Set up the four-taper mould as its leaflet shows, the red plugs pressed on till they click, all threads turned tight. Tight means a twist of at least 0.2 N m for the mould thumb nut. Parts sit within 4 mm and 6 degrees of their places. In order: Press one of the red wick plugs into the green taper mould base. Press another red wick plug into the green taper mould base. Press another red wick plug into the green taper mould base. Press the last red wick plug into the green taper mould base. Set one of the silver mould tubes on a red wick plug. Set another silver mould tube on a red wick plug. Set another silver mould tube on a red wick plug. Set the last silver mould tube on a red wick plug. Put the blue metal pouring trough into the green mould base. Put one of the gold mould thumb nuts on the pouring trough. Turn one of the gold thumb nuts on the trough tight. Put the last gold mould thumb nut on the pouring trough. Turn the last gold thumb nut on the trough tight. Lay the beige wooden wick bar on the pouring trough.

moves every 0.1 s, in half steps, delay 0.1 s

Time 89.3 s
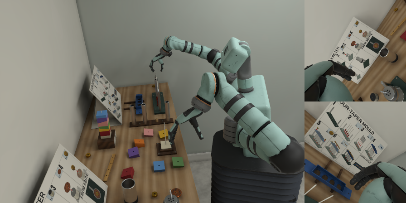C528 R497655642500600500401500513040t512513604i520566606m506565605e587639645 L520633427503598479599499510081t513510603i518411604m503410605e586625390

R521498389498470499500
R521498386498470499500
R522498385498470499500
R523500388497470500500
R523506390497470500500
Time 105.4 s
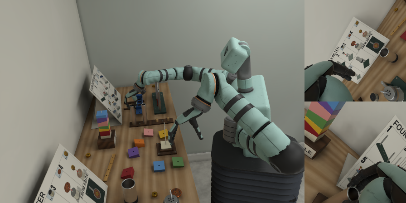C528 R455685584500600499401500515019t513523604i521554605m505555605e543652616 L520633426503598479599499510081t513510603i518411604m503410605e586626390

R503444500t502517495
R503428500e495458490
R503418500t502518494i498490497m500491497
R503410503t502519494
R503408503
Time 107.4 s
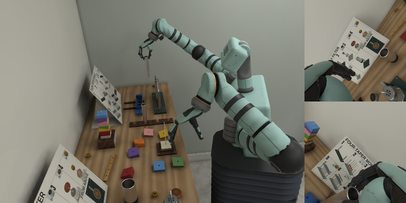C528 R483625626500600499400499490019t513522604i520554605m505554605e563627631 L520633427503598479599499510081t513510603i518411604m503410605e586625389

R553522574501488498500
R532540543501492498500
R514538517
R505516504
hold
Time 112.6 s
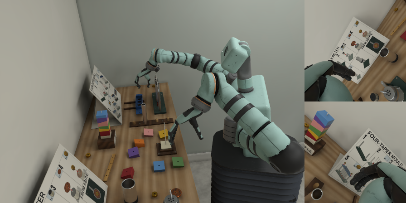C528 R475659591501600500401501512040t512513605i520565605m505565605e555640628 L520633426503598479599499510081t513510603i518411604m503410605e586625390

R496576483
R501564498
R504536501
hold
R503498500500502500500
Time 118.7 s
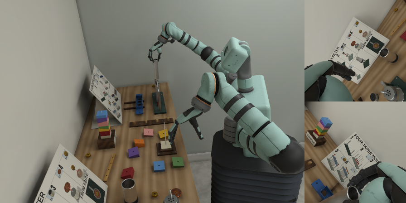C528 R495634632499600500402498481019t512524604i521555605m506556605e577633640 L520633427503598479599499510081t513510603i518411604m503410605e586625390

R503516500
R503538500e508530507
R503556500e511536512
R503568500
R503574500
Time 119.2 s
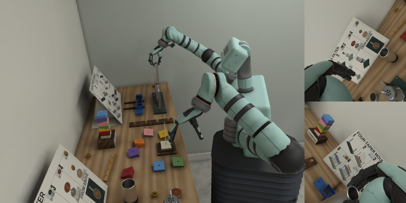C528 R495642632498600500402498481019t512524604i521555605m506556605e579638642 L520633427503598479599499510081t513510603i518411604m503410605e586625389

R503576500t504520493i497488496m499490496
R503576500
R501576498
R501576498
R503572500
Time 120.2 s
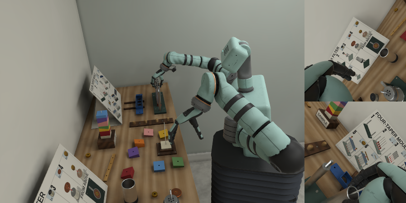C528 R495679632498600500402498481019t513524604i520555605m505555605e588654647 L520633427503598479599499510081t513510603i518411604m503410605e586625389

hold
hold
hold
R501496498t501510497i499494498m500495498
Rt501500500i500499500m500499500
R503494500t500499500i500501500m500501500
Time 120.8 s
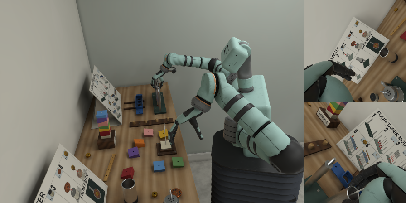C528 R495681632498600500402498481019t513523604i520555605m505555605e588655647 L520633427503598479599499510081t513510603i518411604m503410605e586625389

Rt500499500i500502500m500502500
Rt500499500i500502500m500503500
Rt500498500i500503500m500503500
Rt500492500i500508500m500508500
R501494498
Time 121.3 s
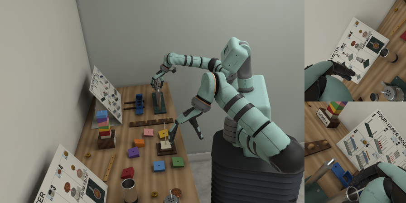C528 R495680632498600500402498481025t513520605i520558606m505558605e589655647 L520633427503598479599499510081t513510603i518411604m503410605e586625389

R501478498
R503458500
R503438500
R501426498
R501432498
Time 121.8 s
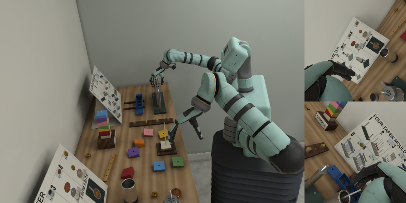C528 R495672632498600500402498481040t513513605i520565606m505565605e587651646 L520633427503598479599499510081t513510603i518411604m503410605e586625389

R501446498
R501468498
R503488500
hold
hold
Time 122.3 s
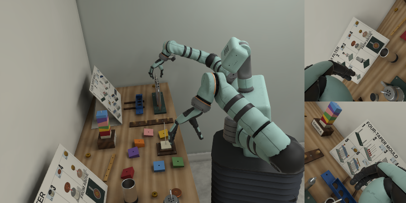C528 R495661632499600500402499481040t513513605i520565606m505565605e585647645 L520633427503598479599499510081t513510603i518411604m503410605e586625389

R505476494504506498500t500498500i500502500m500502500
R510450488507512495500t500492500i500508500m500508500
R516426482507518492500t500489500i500511500m500511500
R518408476508524491500
R518400476511526491500
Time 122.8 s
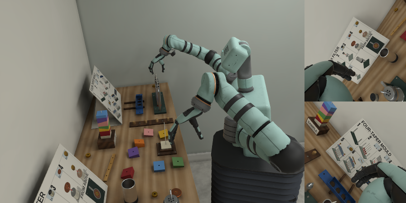C528 R497649630503600504400503492057t513505605i520574606m505574605e583641644 L520633427503598479599499510081t513510603i518411604m503410605e586625389

R520402477511526491500
R517418480509522492500
R512440486507516495500
R507468492
R504488498501502498500
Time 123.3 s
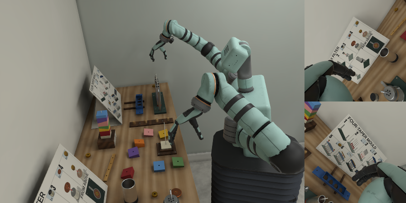C528 R501628625511599510401510512062t513502605i520577606m505577605e577625638 L520633426503598479599499510081t513510603i518411604m503410605e586625389

hold
hold
hold
hold
B500498502
B501491508
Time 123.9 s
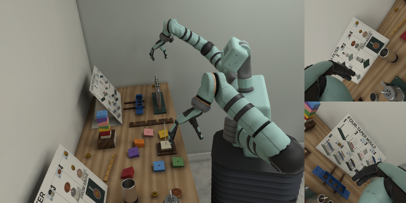C528 R501628625512599511401510512062t513502605i520577606m505577605e576624637 L520633427503598479599499510081t513510603i518411604m503410605e586625389

B502481516
B503470524
B504461532
B505453540
B507447545
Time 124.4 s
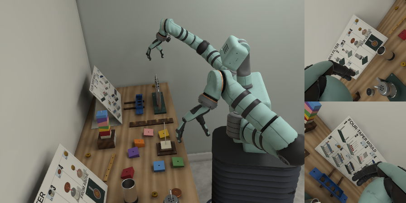C528 R495628629511599512401510505062t513502605i520577606m505577605e569624647 L529633432505598479598499518081t513510603i518411604m503410605e596625401

B508441550
B508437553
B508435555
B509434556
R503498503 B509435555
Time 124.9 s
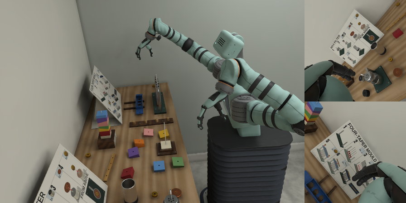C528 R478628638509599514402510486062t513502605i520577606m505577605e546624670 L548633452508598481593499536081t513510603i518411604m503410605e621625433

B508437553
B507441549
B507447544
B506454539
B504463532
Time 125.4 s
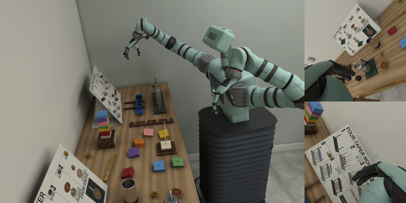C528 R458628645506599515406510467062t513502605i520577606m505577605e520624688 L564633476512598482584499554081t513510603i518411604m503410605e639625471

B503472524
B502481516
B500491507
hold
hold
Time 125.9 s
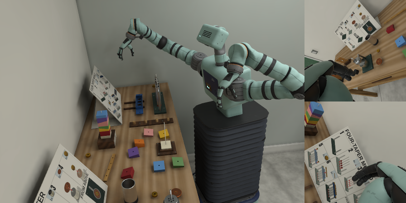C528 R450628646505599515409511459062t513502605i520577606m505577605e508624694 L569633486514598483580499560081t513510603i518411604m503410605e645626487

hold
hold
hold
hold
hold
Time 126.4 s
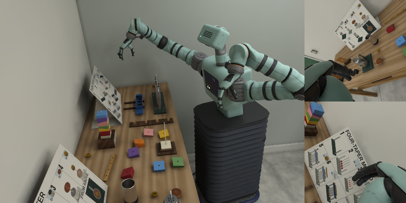C528 R450628645505599515409510460062t513502605i520577606m505577605e508624694 L569633485514598483580499560081t513510603i518411604m503410605e644625487

hold
hold
Re507490504
Re516474506
Re520468507
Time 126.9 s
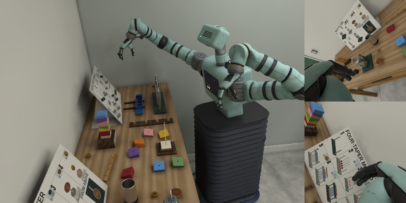C528 R450628645505599515409511460062t513502605i520577606m505577605e509623695 L569633485514598484580499560081t513510603i518411604m503410605e644625487

Re520472507
Re520470504
Re520470501
Re516476500
hold
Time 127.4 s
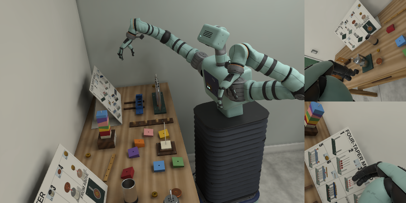C528 R451628645505599515409511460062t513502605i520577606m505577605e515615696 L569633485514598483580499560081t513510603i518411604m503410605e644625487

hold
hold
R507524501503504500500
R513556500504510498500
R517582502507516498500
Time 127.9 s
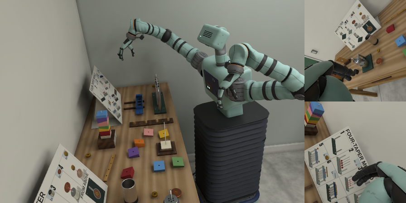C528 R451631645505599516409511461062t513502605i520577606m505577605e516614697 L569633485514598483580499560081t513510603i518411604m503410605e644625487

R520602501508520499500
R523612501508522499500
R523612501508520497500
R520610501508518497500
R518608500508518497500
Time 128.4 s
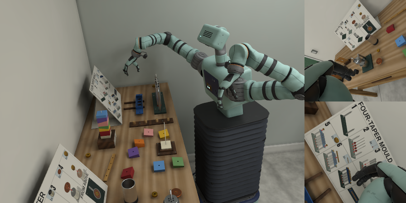C528 R456659645510597523403515479062t513502605i520577606m505577605e516621702 L569633485514598483580499560081t513510603i518411604m503410605e644625487

R518606500507516498500
R514602502506512500500
R510598501503508500500e481526492
R506594500
R504580501500502500500
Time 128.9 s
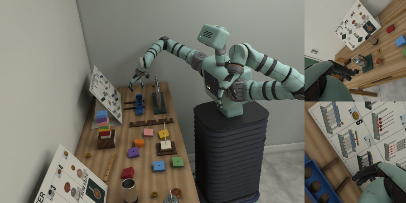C528 R460689646514595527402517493062t513502605i520577606m505577605e511628701 L569633485514598483580499560081t513510603i518411604m503410605e644625487

R503562503
R502534501
hold
hold
hold
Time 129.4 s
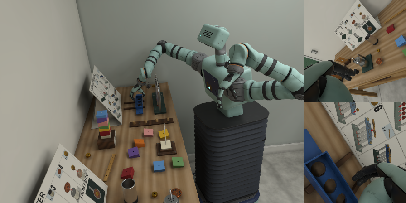C528 R460703646515595527402517494062t513502605i520577606m505577605e508634699 L569633485514598483580499560081t513510603i518411604m503410605e644625487

hold
hold
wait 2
R500516500
R499534502
R502538501
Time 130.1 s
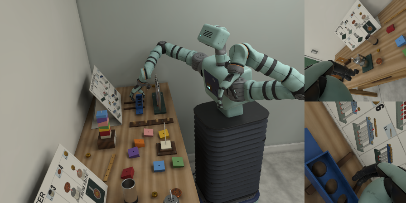C528 R460706646515595527402517494062t513502605i520577606m505577605e508634699 L569633485514598483580499560081t513510603i518411604m503410605e644625487

R502532501
R502518501500498500500
hold
hold
hold
Rt500503500i500498500m500497500
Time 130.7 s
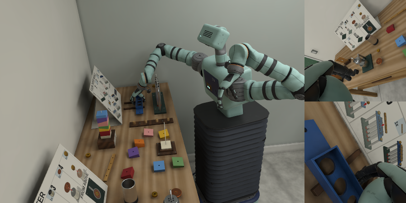C528 R460711646515595527402517493062t513502605i520577606m505577605e507638698 L569633485514598483580499560081t513510603i518411604m503410605e644625487

Rt500505500i500496500m500495500
Rm500495500
Rt500505500i500496500m500495500
Rt499504500i500496500m500495500
Rt499504500i500496500m500495500
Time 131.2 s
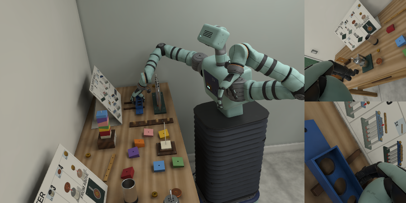C528 R460712646515595527402517493051t513507605i520572606m505570605e507638699 L569633485514598483580499560081t513510603i518411604m503410605e644625487

Rt500504500i500496500m500495500
Rt500504500i500496500m500501500
Rt500499500i500501500m500499500
Rt501511499i500496500m500494499
Rt501522496i499490498m500488497
Rt502531493i499485498m499485496
Rt502529493
Rt502531492i499484498m499483496
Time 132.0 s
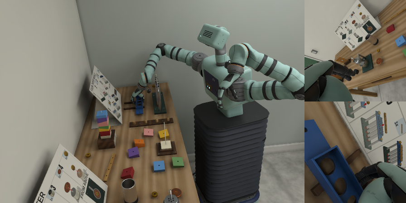C528 R460712646515595527402517493043t513511604i520567605m505567605e507638699 L569633485514598483580499560081t513510603i518411604m503410605e644625487

hold
Ri499484497
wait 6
R504472501
R504444498
R504424477500492500500
R509414452500484500500
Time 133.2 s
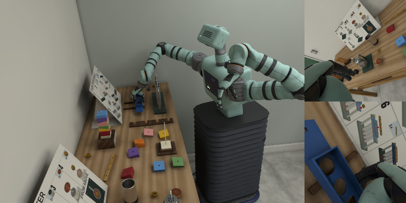C528 R460706645515595527402517493043t513511605i520567605m505566605e508635699 L569633485514598483580499560081t513510603i518411604m503410605e644625487

R512412434500478500500
R513412424500474500500
R513412417500472500500e484462454
R515412415500470500500e485460450
R515412415500470500500e486462449
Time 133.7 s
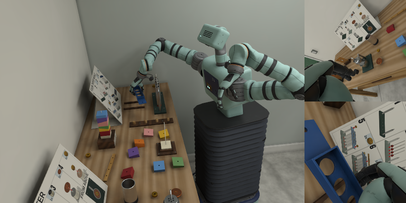C528 R463683627508595530406517472043t513511605i520567605m505566605e505626691 L569633485514598483580499560081t513510603i518411604m503410605e644625487

R515410415500470500500
R518410415499470502500
R516412416499470502500
R515414415499470502500
R514416420499472502500
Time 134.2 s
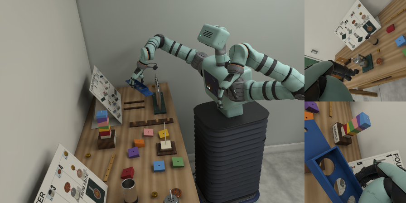C528 R466659603499595531417517446043t513511605i520567605m505566605e502616676 L569633485514598483580499560081t513510603i518411604m503410605e644625487

R512428434500476500500
R510446451498482499500
R508470475497490500500
hold
hold
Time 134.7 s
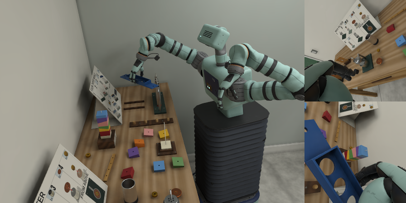C528 R469643587494595530430517431043t513511605i520567605m505566605e502610662 L569633485514598484580499560081t513510603i518411604m503410605e644625487

hold
hold
hold
B500501497
B499503489
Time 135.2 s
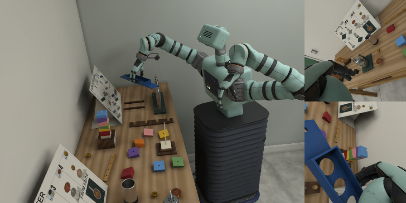C528 R469644587493595529430516431043t513511605i520567605m505566605e502610662 L569633485514598484580499560081t513510603i518411604m503410605e644625487

B499506477
B498510465
B498514454
B498516444
B497518436
